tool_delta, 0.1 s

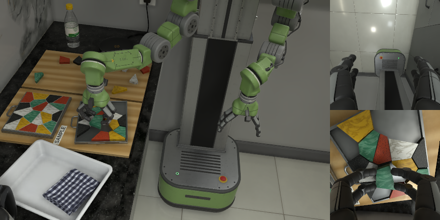R -190 933 983, 0 100 0, 97 0 -26, 27, tips 19 -24 130, 18 19 130, -18 27 130, -18 -27 130. L 353 952 995, 0 100 0, -99 0 10, 126, tips 18 74 147, 18 -74 147, -18 -74 147, -18 74 147. Base. Camera 978, 4 66 75, 100 -7 0

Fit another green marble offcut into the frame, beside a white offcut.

R501501501500500502485t500503498i500495498m500496498r500505498 L500500500500500500500 B500500500
